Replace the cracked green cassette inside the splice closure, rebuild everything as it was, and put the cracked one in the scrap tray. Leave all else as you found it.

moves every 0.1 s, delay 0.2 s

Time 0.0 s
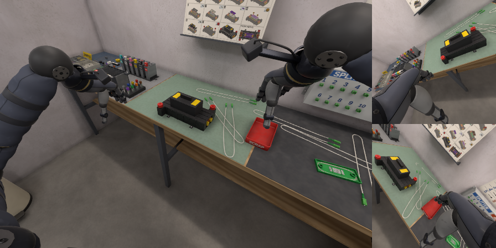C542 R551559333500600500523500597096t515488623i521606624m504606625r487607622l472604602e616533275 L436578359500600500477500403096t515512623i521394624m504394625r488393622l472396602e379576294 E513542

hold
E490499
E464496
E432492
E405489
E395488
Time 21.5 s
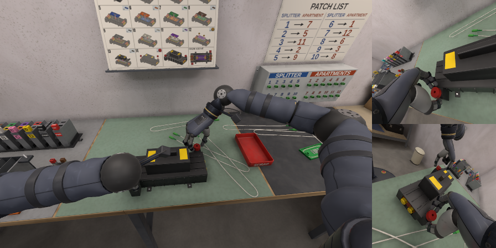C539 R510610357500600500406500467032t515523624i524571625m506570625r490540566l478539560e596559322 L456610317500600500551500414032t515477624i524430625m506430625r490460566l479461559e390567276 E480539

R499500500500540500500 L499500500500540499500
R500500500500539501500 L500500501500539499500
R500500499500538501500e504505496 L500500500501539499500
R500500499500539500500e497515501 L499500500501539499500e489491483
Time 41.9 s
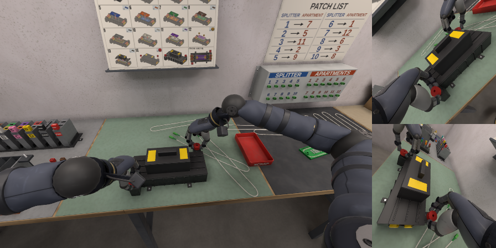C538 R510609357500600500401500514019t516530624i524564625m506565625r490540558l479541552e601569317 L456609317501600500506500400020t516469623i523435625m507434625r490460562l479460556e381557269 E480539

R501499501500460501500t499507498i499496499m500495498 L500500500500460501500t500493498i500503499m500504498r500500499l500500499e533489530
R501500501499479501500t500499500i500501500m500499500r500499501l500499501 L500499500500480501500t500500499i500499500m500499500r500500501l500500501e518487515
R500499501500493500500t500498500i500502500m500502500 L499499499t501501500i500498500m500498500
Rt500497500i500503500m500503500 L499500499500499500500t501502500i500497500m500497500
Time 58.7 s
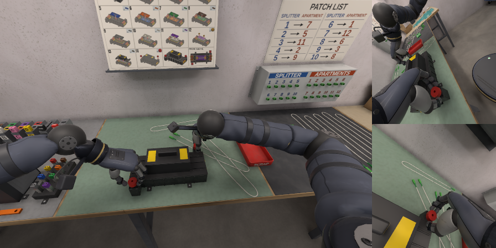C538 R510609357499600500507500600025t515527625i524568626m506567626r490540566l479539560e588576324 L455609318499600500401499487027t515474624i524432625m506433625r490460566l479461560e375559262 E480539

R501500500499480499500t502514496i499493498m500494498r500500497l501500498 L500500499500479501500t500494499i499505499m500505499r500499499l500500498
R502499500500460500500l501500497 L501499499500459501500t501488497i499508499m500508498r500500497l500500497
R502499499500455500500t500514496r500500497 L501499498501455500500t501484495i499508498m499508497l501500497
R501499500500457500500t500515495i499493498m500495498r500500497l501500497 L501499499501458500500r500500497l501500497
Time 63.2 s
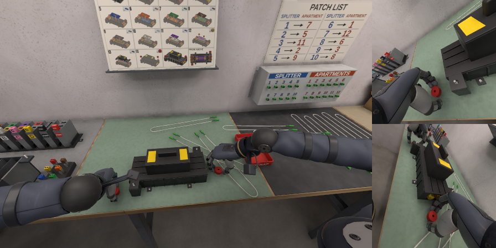C538 R530623338500600500411500546030t514524624i524569625m506570625r490542556l478541551e622559293 L438623317500600500539500408037t515479624i524428625m506427625r490459563l478460557e375557261 E480539

R500484500t500499500i500501500l500500503 L500492500r500501501l500500501
R500469501500503500500l500500502 L500483500t500505500i500494500m500495500r500501501
R502462504500516500500r500500502l500500502e501495498 L500473499t500514500i500486500m500487500e499483499
R505462508500529500500e502495498 L500466499t500521500i500479500m500480500l501501501e499478498
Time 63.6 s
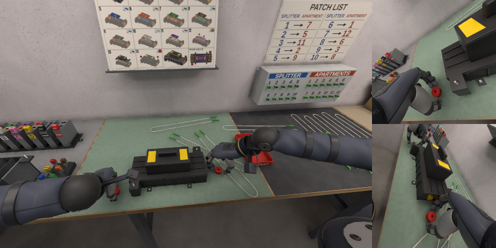C538 R530620338500600500411500546037t515521624i524573625m506573625r490540564l478540557e623559292 L438622317500600500539500408037t515479624i524427625m506427625r490459565l478460558e375556261 E480539

R507470510500536500500 L500461500e500478497
R507478512500540500500 L500459501e501477497
R506483513500542500500 L502458501t500503500i500498500e501476497
R506483513500542500500 L505460503499501500500
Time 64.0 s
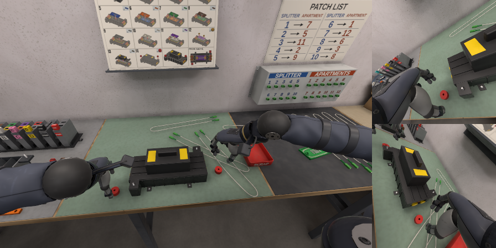C538 R533604342500600500440500580037t515521624i524573625m506573625r490540566l478540559e622557294 L438605317500600501539501408077t515499624i524407625m506407625r490460566l479461560e374545260 E480539

R507484513500541500500 L516469508499503500500
R506484512500539500500 L528480513500506500500
R505488510499531499500 L536490516500507500500
R503492507499522499500 L538497518500507500500e526493529
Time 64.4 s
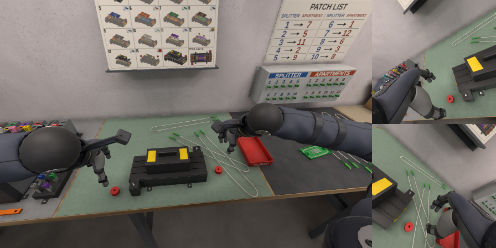C538 R536597347499600501491499600037t515521624i524573625m506573625r490540566l478540559e617560303 L441590319500600500537500407080t515501624i524406625m506406625r490460566l479461560e377538261 E480539

R502496503500512499500 L538500518500508500500
L538500517501508500500
L539500517501508499500
L539500517500508499500
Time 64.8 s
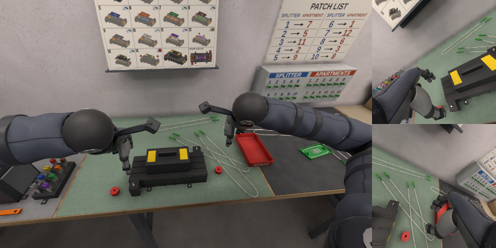C538 R537593350500600501527499596037t515521624i524573625m506573625r490540566l478540559e608562312 L459588327500600500525500403080t515501624i524406625m506406625r490460566l479461560e391536276 E480539

L537500517500507500500e530500521
L535501516500507500500e529498518
L527507512501505500500
L517514507501503500500
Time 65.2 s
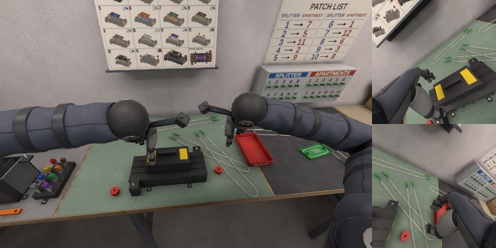C538 R537593350500600501527499596037t515521624i524573625m506573625r490540566l478540559e608562312 L476588334500600499514500401080t515501624i524406625m506406625r490460566l479461560e404536286 E480539

R499500500 L507518504
L501519502
L499519500
L500517499
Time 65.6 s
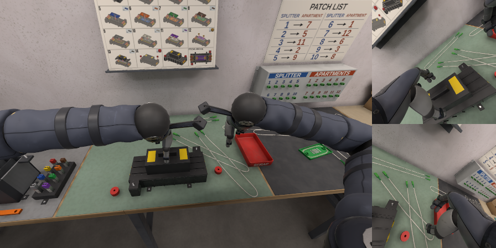C538 R537593350500600501527499596037t515521624i524573625m506573625r490540566l478540559e608563312 L483593337499600500509500400080t515501624i524406625m506406625r490460566l479461560e408539288 E480539

L500515499
L500514499
L500508500
L500502500
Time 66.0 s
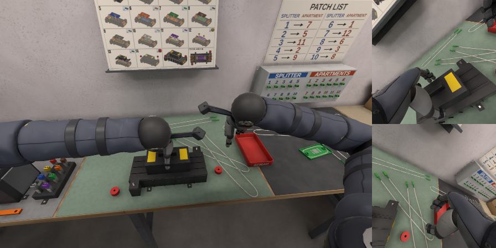C538 R537593350500600500527499596037t515521624i524573625m506573625r490540566l478540559e608563312 L483601337500600500509500400080t515501624i524406625m506406625r490460566l479461560e408544289 E480539

hold
hold
Lr500500501
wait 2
Lt500494500i500506500m500509500
Lm500510500
Lt500494500i500506500m500505500
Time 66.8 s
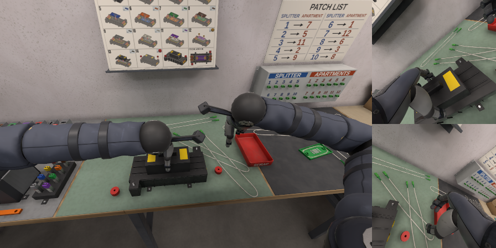C538 R537593350500600501527499596037t515521624i524573625m506573625r490540566l478540559e608563312 L483603338499600500509500400080t515501624i524406625m506406625r490460566l479461560e408545289 E480539

Lt500494500i500506500m500499500
Lt500492501i500504501m500503500
Lt501479499i499510500m500511498r500499498l500499498
Lt502466495i499517499m500518497r500500497l501500497
Lt502462493i499519498m500519496r500500497l501500497
Lt502462493i499520498m500520496r500500497l501500497
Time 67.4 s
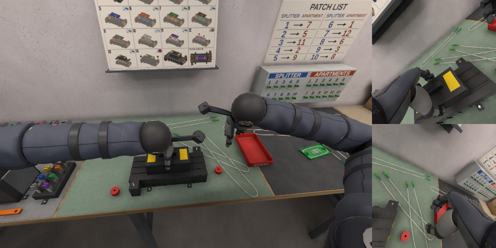C538 R537593350500600501527499596037t515521624i524573625m506573625r490540566l478540559e608563312 L483603338499600500509500400067t515494624i523412625m506412625r490459565l479461559e408545289 E480539

Lr500500497
Ll500500498
Lr500500497l500500498
L500493500t502464494i499519499m499519497l500500498
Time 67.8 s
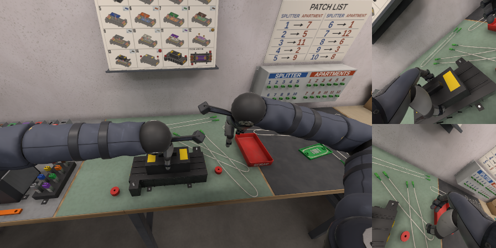C538 R537593350500600501527499596037t515521624i524573625m506573625r490540566l478540559e608563312 L483603337500600500510500400066t515493624i524413625m507412625r490460561l479461555e408545289 E480539

L500481500t502467495i499518499m499518497r500499497l500499498e500486498
L500468500t502468495i499516499m499517497l500499498e498480496
L500461500t502470496m499516498e498478495
L496461502i499515499r499499499l500499499
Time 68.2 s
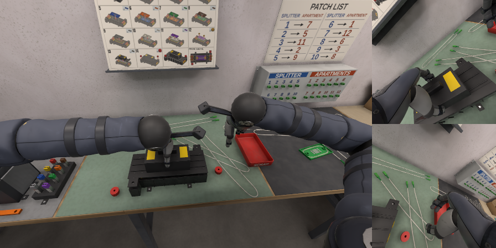C539 R537593350500600500527500596037t515521624i524573625m506573625r490540566l478540559e608563312 L483598337500600500509500400066t515494625i524413625m506413625r491460558l479460553e408542289 E480539

L491464507t502471496m500515498l500499499
L480474517r499499499
L466486529
L456495537e480504489
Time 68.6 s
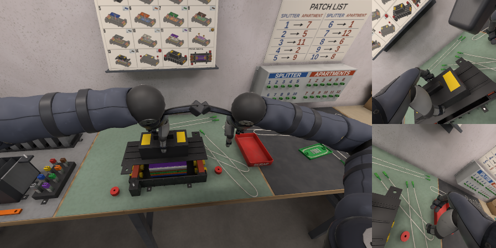C538 R537593350500600501527499596037t515521624i524573625m506573625r490540566l478540559e608563312 L480582340500600500509500400066t516494625i524413625m506412625r490459557l478459551e407534287 E480539

L452499540500500499500r500498499
L451500541
L451501541
L454507538
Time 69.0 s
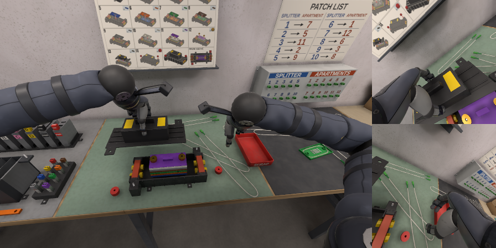C538 R537593350500600500527499596037t515521624i524573625m506573625r490540566l478540559e608562312 L461580356500600499509499400066t516494624i524413625m507412625r490457556l478459551e399536283 E480539

L460517533e498514502
L472529524e499515502
L486540512e498519501
L497547503e498522501
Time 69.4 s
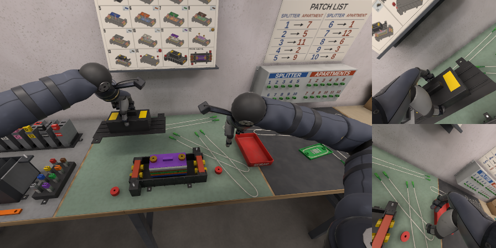C538 R537593350500600501527499596037t515521624i524573625m506573625r490540566l478540559e608563312 L442585372501600499510499400066t516494624i524413625m507412625r490457556l478459551e397542282 E480539

L501548500
L501542499
L501531499
L501521500t501485499i499508500m500508499
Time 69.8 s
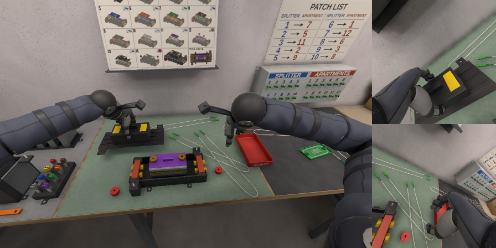C538 R537593350500600500526499596037t515521624i524573625m506573625r490540566l478540559e608563312 L440606374500600500509500400066t516494624i524413625m507412625r490457556l478459551e396551283 E480539

L501514500t501500500i500501500m500501500
L500508499t500501500i500498500m500498500
Lt500502500i500497500m500497500
Lt500502500i500496500m500496500
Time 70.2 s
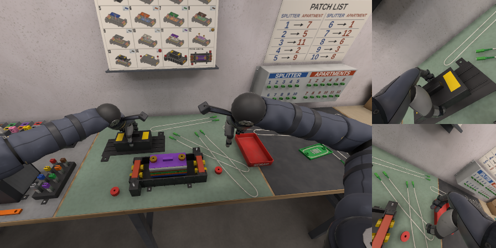C538 R537593350500600500527499596037t515521624i524573625m506573625r490540566l478540559e608563312 L440615374500600500509500400069t516496624i524412625m507412625r490457556l478459551e396557283 E480539

L500501500t500507500i500493500m500493500r500501502l500501502
Lt499505500i500496500m500496500r500504504l501503503
Lt499503500r500501505l501502505
Lt499499500r500501503
